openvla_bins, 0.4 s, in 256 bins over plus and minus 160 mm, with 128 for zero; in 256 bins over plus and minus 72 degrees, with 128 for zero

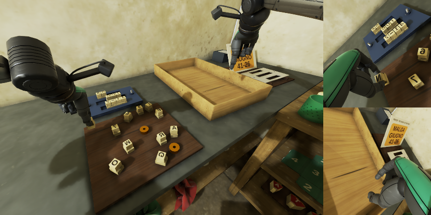R 289 -178 510, 4 81 58, 44 -53 72, 20, tips 16 22 124, 15 71 126, 7 43 74, -10 41 66, -22 39 60. L -225 35 386, 2 81 59, 46 52 -72, 7, tips 15 -30 124, 16 -60 125, 7 -44 67, -9 -40 59, -21 -40 54. Base. Head 3 14. Camera 325, -2 -81 -59

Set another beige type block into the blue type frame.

128 128 128 128 128 128 54 128 128 128 128 128 128 128 128 128 128 128 128 128 128 128 120 97 153 128 126 127 0 128 128 128 128 128 128 128 128 126 128 128 127 128 128 126 128 128 128 128 128
